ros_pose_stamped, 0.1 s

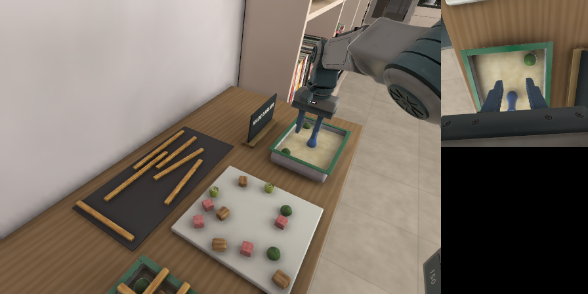R 528 -285 122, 0 0 -100, 100 -9 0, 38. Base. Camera 458 387 537, 37 -70 -62, -87 -49 4
pose: {position: {x: 0.5277, y: -0.2855, z: 0.1218}, orientation: {x: 0.738, y: 0.674, z: 0.000, w: 0.001}}
gripper: {position: 0.0376}
base: {forward: 0.0000, left: 0.0000, turn_left: 0.000}

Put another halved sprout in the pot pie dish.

pose: {position: {x: 0.5206, y: -0.2331, z: 0.1142}, orientation: {x: 0.738, y: 0.674, z: 0.000, w: -0.001}}
